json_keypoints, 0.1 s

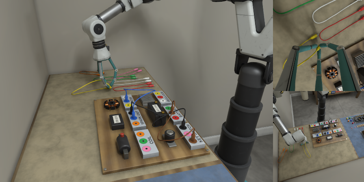R 393 -515 29, -14 4 -99, -24 97 8, 9, tips 0 -10 200, 11 4 199, -8 8 200. Base. Camera 785 384 474, -48 -76 -44, -85 53 0
{"arm": {"points": [410.6, -520.0, 147.6, 397.0, -529.2, 27.8, 389.9, -500.8, 30.0], "thumb": [0.0, -10.2, 200.2], "index": [11.0, 3.9, 199.4], "middle": [-8.4, 7.6, 199.7]}, "base": [0.0, 0.0, 0.000]}

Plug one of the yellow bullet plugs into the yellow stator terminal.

{"arm": {"points": [413.3, -521.1, 155.4, 398.4, -525.6, 36.0, 393.6, -506.3, 37.6], "thumb": [0.0, -2.7, 197.7], "index": [3.0, 1.9, 196.9], "middle": [-2.4, 1.6, 196.7]}, "base": [0.0, 0.1, 0.000]}
